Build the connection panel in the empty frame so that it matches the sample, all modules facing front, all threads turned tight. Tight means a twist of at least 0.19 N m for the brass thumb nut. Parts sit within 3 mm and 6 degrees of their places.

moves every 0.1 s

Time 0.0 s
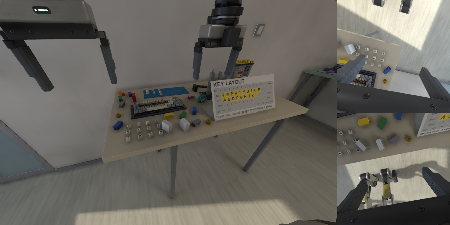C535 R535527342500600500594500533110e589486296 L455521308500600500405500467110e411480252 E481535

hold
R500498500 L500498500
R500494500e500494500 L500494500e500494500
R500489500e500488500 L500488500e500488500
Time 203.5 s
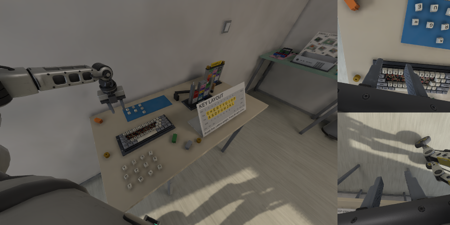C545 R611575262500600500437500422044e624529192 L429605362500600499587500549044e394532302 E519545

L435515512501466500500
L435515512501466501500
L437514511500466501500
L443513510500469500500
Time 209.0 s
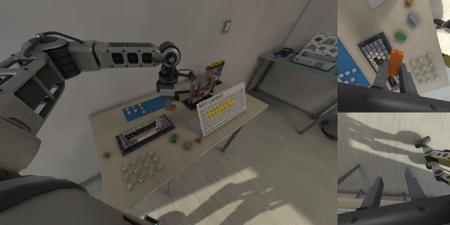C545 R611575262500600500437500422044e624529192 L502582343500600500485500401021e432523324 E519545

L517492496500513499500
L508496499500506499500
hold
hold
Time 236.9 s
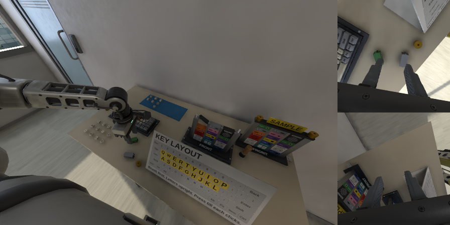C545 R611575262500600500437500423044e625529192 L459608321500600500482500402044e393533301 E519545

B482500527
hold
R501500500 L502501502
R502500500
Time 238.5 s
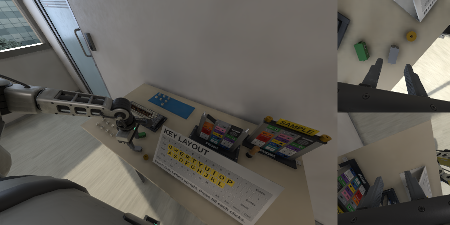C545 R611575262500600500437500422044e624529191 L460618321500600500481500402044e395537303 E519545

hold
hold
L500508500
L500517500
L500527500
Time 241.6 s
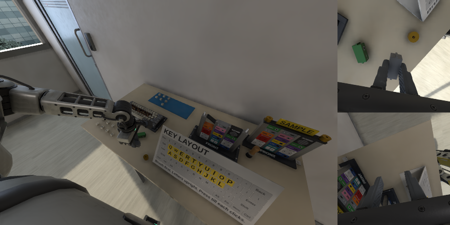C545 R611575262500600500437500422044e624529191 L459618321500600500481500402021e395536303 E519545

L502436500e490481492
L503435500e494482495
L512439502500501500500e504484506
L526445505500503500500e519483519
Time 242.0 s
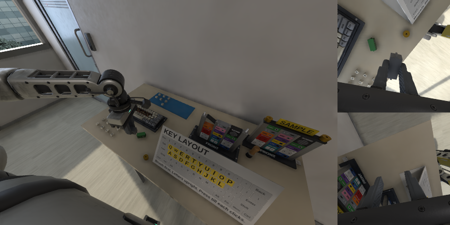C545 R611575262500600500437500422044e624529192 L461594321500600500481500402021e393529301 E519545

L541457509499505500500e535482532
L553472512499506500500e547487538
L561485513500506500500e557492538
L564494513500507500500e561493533
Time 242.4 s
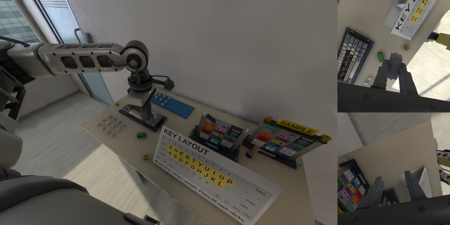C545 R611575262500600500437500423044e624529191 L483577326500600499472499404021e411523316 E519545

L564498513500507500500
L565499513501507499500
L565500513501507499500
L564500513500507499500
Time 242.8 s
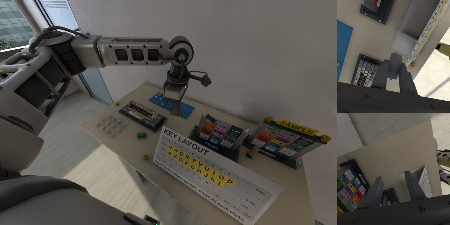C545 R611575262500600500437500422044e624529192 L510577331499600499462499407021e439521325 E519545

L564500513500507499500
L565500514501507499500
L563504514501507499500
L560510513501508499500
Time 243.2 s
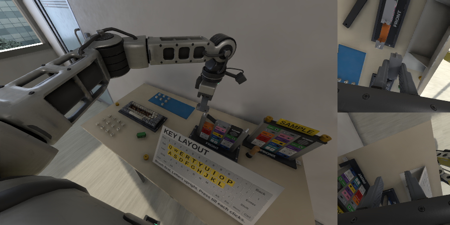C545 R611575262500600500437500422044e624529192 L538577337500600499453499412021e467523323 E519545

L546519510501507499500
L523529506501505500500
L505531504
L499526503
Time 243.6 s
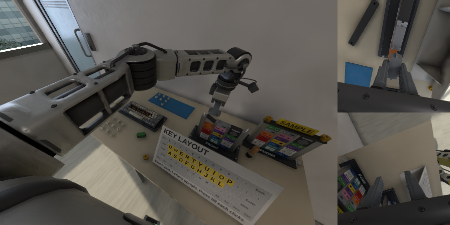C545 R611575262500600500437500422044e624529192 L550587339499600499446499416021e482528318 E519545

L499516502
L499507501
hold
hold
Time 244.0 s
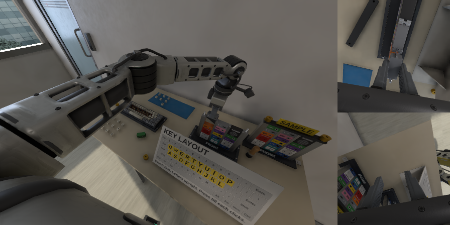C545 R611575262500600500437500422044e624529192 L550591340500600500446499416021e481530318 E519545

hold
L500503499500501499500
L499506499
L499507499
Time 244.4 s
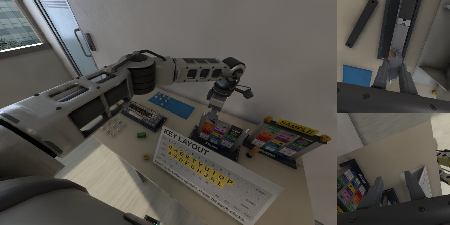C545 R611575262500600500437500422044e624529191 L550593339501600500446500416021e481531319 E519545

L500507500
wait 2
L500500500
hold
L500501500
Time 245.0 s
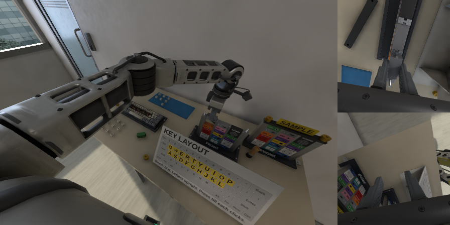C545 R611575262500600500437500423044e624529191 L550594339501600500446500416021e481532318 E519545

L500505500
L500510500
L500516500
L500519500
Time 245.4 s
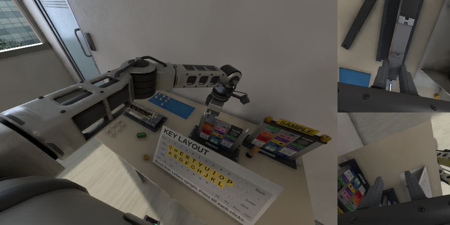C545 R611575262500600500437500422044e624529192 L550599339500600500446500416021e481534318 E519545

L500517500
L500512500
L500506500501500500500
hold
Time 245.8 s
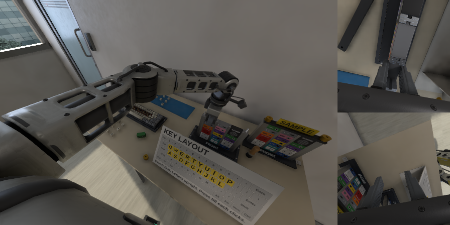C545 R611575262500600500437500422044e624529191 L550604339500600500446501416021e482537318 E519545

hold
hold
L500500500500500500523
hold
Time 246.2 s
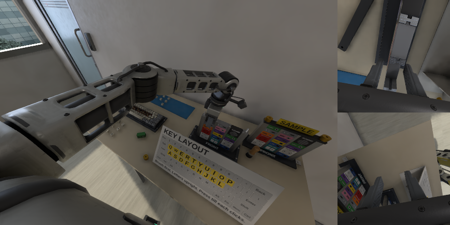C545 R611575262500600500437500422044e624529191 L550604339500600500446501416044e482537318 E519545

hold
hold
L500495500
L500487500
L500474500
